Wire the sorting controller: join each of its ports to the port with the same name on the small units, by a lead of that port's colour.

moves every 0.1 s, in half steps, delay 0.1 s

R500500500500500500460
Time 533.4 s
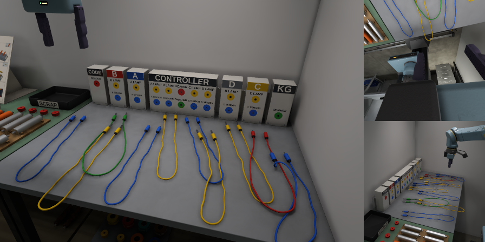C528 R434518375500600501597500476072e377458317

R505508507502500500460
R512522514504500499460
R522542528509498497460
R532560540515498496500
R541574549517498497500
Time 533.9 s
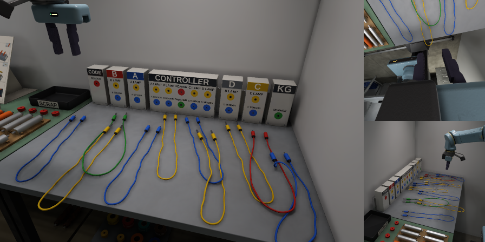C528 R438526381501600507597500477020e381460321

R542578551517498497500
R544580552519498495500
R544580552519498495500
R544580552519496495500
R544580554519496495500
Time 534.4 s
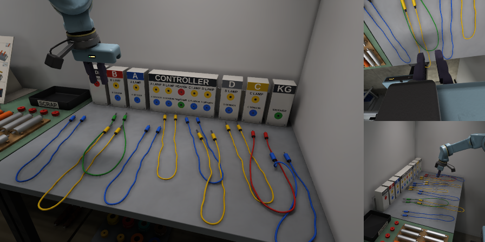C528 R449546394504598522598501480020e390466329

R544578554519498495500
R544578554519498495500
R544580554519498497500
R544580552519498497500
R542576551517498495500
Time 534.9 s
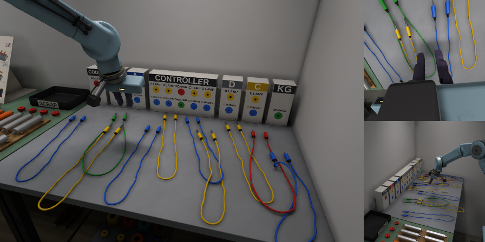C528 R460567408506592538598501482020e406479338

R541574549517498495500
R532560540515498496500
R526542526511498498500
R514520516
R503508507502500498500
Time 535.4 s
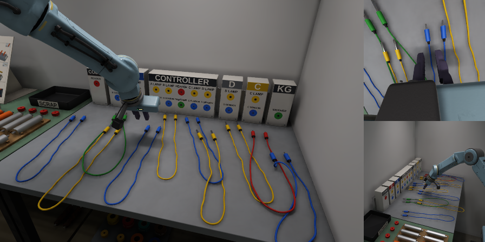C528 R469583419507587549599500484020e420495343

hold
hold
R502502502
R503514509
R503528517502502500500
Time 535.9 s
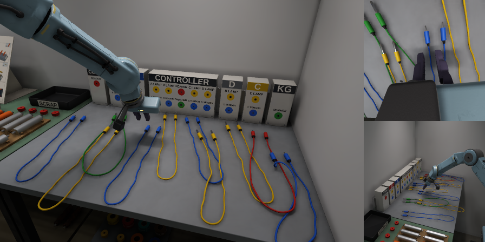C528 R469584420508586550599500484020e420495343

R504544527502504500500
R503552531502504500500
R504544527
R505532519500502500500
R502524514
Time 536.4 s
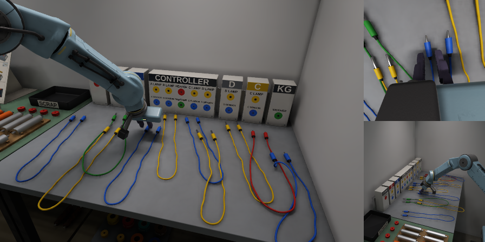C528 R471595426509586550598500482020e423504348

R500520512
R501510504
R502504500
hold
R500500500500500500480
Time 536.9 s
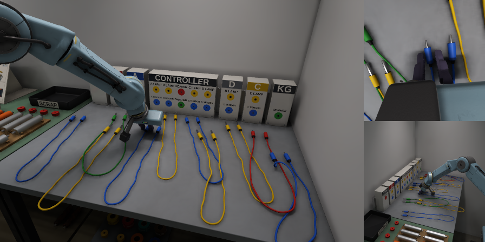C528 R471598428509586550598501481020e424508351

hold
hold
hold
hold
hold
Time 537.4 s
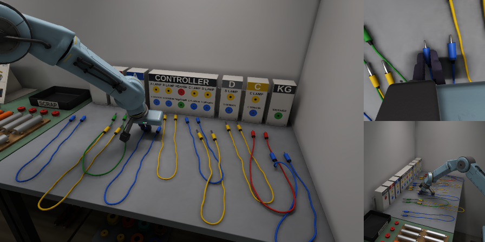C528 R471598428509586550598501481011e424508351

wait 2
R497484495
R493470491
R488466498500500498500
R483472516499502496500
R475480543497504491500
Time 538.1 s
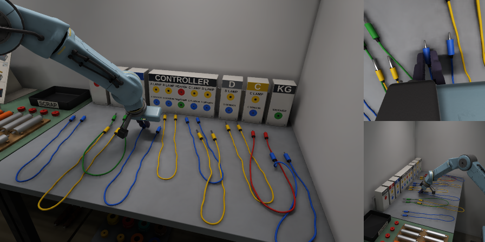C528 R469593428510586550598500481011e420503351

R469488564496504487500
R465492579496504485500
R462492585497506483500
R462494583497506483500
R465496579496506485500
